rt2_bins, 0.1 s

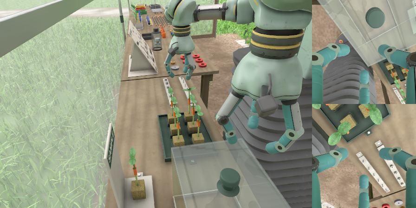R 384 -137 202, 0 0 -100, 46 -89 0, 57, tips 0 -37 146, 32 18 147, -32 18 146. L 346 334 289, 0 0 -100, 100 1 0, 54, tips 0 35 147, 30 -18 147, -31 -17 147. Base. Camera 520 596 539, -3 -84 -54, -99 8 -7

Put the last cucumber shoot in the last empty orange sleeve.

0 126 134 129 128 128 143 151 128 128 128 128 128 128 128 128 128 128 128 128 128 128 128 157 128 128 128 128 128 128 128 128 128 128 128 128
